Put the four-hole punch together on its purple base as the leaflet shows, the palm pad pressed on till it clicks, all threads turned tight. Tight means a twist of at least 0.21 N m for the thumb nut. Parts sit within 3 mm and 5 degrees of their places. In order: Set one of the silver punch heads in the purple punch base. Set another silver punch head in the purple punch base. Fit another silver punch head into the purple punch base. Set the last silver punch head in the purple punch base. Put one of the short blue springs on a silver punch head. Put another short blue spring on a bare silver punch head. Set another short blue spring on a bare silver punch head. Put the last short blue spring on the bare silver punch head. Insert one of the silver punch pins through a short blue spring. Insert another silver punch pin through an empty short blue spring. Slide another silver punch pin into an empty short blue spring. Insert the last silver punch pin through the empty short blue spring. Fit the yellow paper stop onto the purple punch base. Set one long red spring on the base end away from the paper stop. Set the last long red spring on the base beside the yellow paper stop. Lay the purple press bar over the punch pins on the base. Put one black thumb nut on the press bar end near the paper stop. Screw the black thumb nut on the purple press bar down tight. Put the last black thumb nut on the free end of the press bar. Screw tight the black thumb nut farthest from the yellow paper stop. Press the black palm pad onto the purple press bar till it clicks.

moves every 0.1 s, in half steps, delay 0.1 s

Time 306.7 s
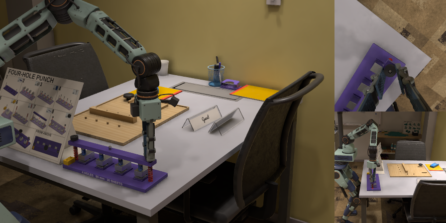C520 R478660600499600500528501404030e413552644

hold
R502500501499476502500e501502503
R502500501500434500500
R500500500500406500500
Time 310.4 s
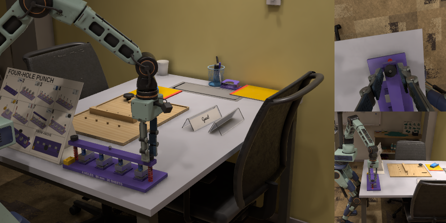C520 R479660600499600500453499412036e408540596

hold
hold
hold
R500500500500526500500
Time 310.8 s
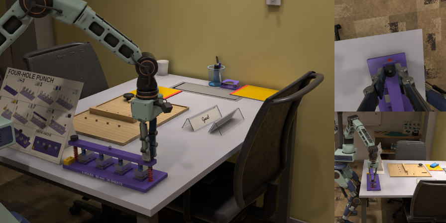C520 R478660600499600500453499412025e408540596

R500500500500568500500
R500500500500598500500
R500500500500608500500
R500500500500610500500
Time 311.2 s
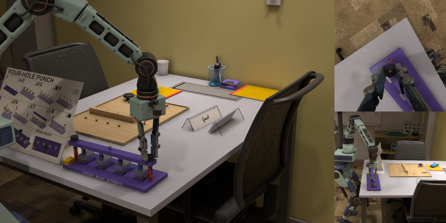C520 R479660600499600500414499448025e408539600

R500500500500610500500
R500500500500610500500
R500500500499608502500
R500500500499608502500
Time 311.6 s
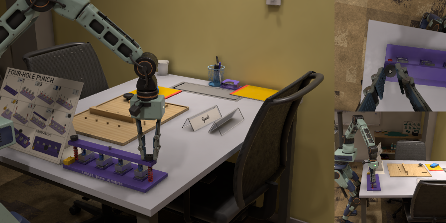C520 R479660601499600500404499529025e409539607

R498500499497608501500
R498502499497610501500
R498502499499608502500
R498502499500610500500
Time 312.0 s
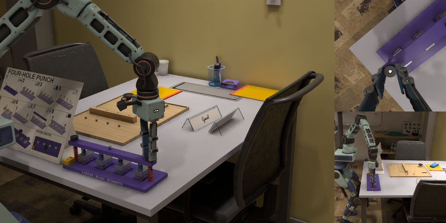C520 R479660601499600500456500590025e410539615

R498502499500608500500
R498502499499606502500
R498502499499610502500e506512545
R498502499497608501500
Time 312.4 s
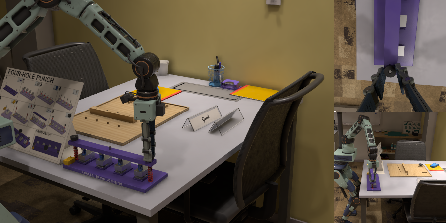C520 R479660601499600501536500593025e410540622

R498502499497608501500
R498502499497594501500
R498502499499564502500
R498502499499542502500
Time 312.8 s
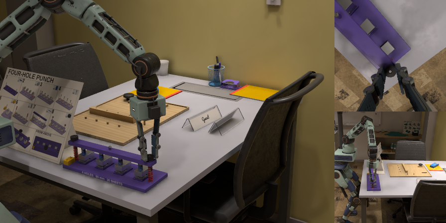C520 R479660601500600500589500545025e411543630

R498502499499538502500
R498502499499536502500
R498502499499534502500
R498502499499536502500
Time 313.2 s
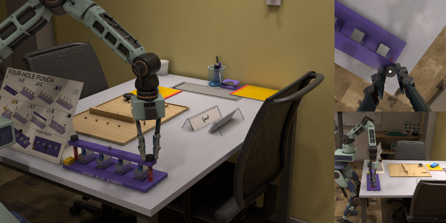C520 R479660601499600500598500519025e412544632

R498502499499536502490
R498502499497536501500
R498502499497536501500
R498502499499536502500
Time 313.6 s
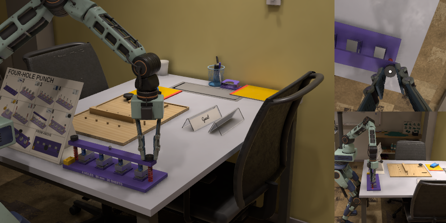C520 R479660601499600500600501491025e412545635

R498502499500536500500
R498502499500532500500
R498502499499522502500
R498502499499514502500
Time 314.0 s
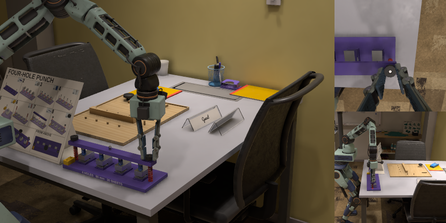C520 R479660601499600500595501468025e412547637

R498502499500512500500
R500500500500498500500
hold
hold
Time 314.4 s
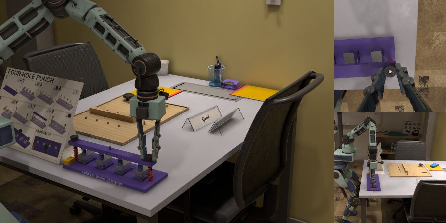C520 R479660601499600500593501464025e412547638

hold
hold
R500500500500504500500
R500500500500510500500
R500500500500510500500
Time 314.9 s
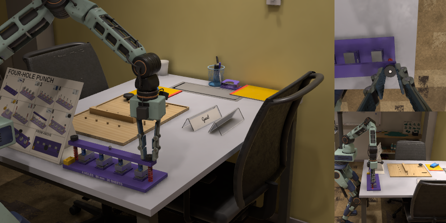C520 R479660601499600500593501463025e412547638

hold
hold
R500500500500502500539
hold
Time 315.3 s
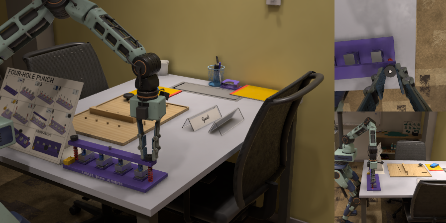C520 R479660601499600500592501461025e413547638

hold
hold
hold
hold
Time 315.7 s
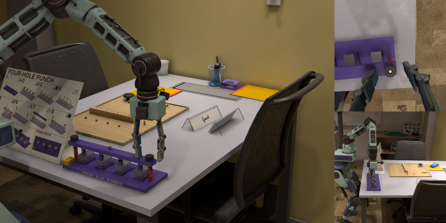C520 R479660601499600500592501460064e413547638

R501488503
R500466507
R494456534504500498500
R487468578508500498500
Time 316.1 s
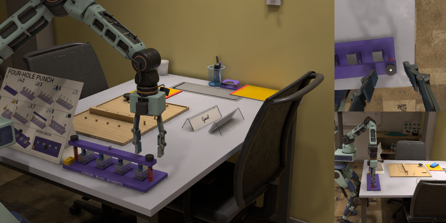C520 R479655602500600500592500460064e411546638

R483488613511498498500
R482502629512498496500
R482506629515498496500
R480508628515498496500
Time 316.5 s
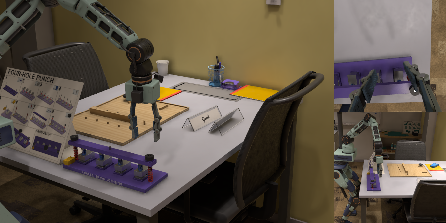C520 R475653626503600509592501461064e403539645

R480508628515498496500
R479508633515498496500
R479508633515498496500
R480508631515498496500
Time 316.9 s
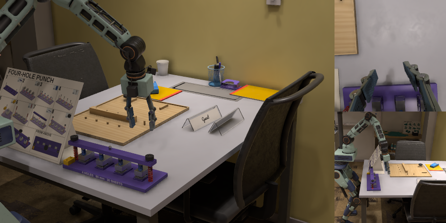C520 R471655655506598519593502463064e396536651

R480508631515498496500
R480508628515498496500
R480508628516498494500
R480508631514498493500e480510534
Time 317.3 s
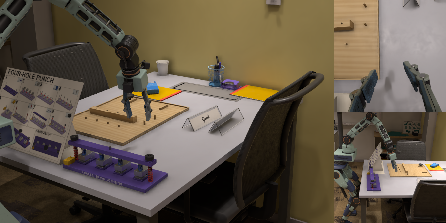C520 R466657683509595530593502464064e392537657

R480508631513500494500
R480508631515498496500
R481506627516498494500
R481508627516500494500
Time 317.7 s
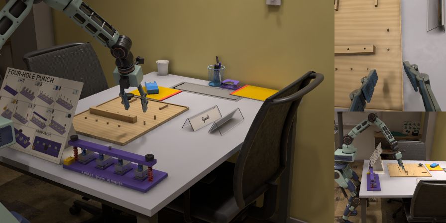C520 R462659712512591539594502466064e388540665

R482508629514500493500
R482508629514498493500
R480506631516498494500
R480506631516498494500
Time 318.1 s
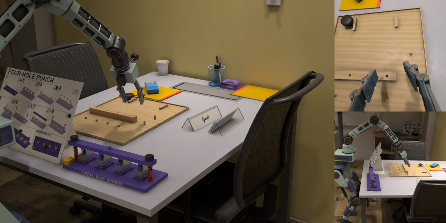C520 R457661740515586548594502467064e386545673

R483508628514498493500
R483508628514500493500
R482508632516500494500
R480506631516498494500
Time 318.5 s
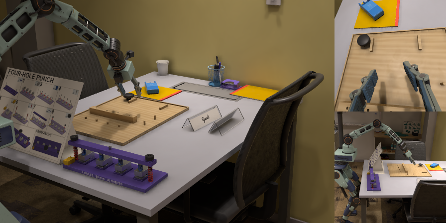C520 R453662768518580557595501468064e384556682

R483506628514498493500
R484506629516500491500
R485512620516500494500
R490518606513500494500
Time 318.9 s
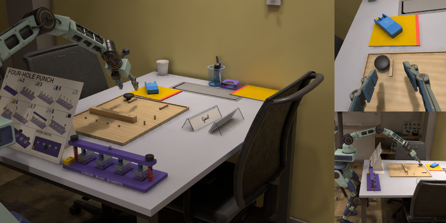C520 R449664796521573565595500469064e381572691

R492526577511500495500
R496532536
R502526508
R506512499
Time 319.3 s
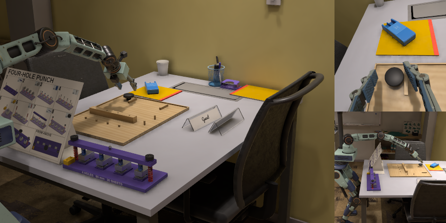C520 R446670809522569568595500469064e381591696

hold
R503500499
hold
hold
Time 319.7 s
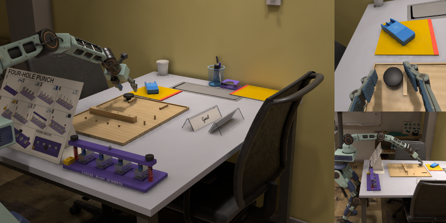C520 R447671809523569569595500469064e381593696

R501518498
R499536497501500498500
R501538498
R500526500
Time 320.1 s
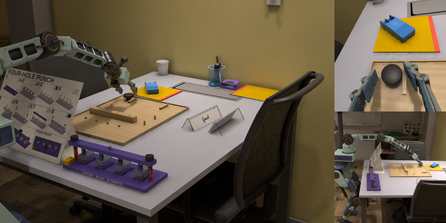C520 R447676809523569569595499469064e382595695

R500512500
hold
hold
hold
R500500500500500500476
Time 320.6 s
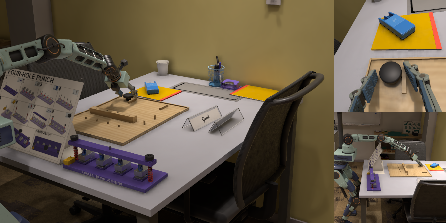C520 R447678809523568569595499469064e382598695

hold
hold
hold
hold
